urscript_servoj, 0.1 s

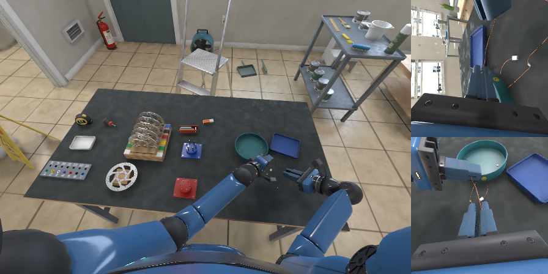R joints 45 -1 101 52 -94 100, 457 -344 878, 58 53 -62, 67 -74 0, 11. L joints -47 18 66 2 -18 88, 531 -277 873, 62 -68 -39, -26 29 -92, 2. Torso joints 695. Base. Camera 104 2 1611, 59 2 -81, 4 -100 0
servoj([0.7839, -0.0186, 1.7704, 0.9092, -1.6441, 1.7393]) # right
rq_move(225) # right
servoj([-0.8265, 0.3216, 1.1586, 0.0264, -0.3118, 1.5440]) # left
rq_move(250) # left
set_torso([0.695])
set_base([0.000, 0.000, 0.0000])

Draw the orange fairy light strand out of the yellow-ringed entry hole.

rq_move(209) # right
rq_move(254) # left
set_base([0.000, 0.000, 0.0003])
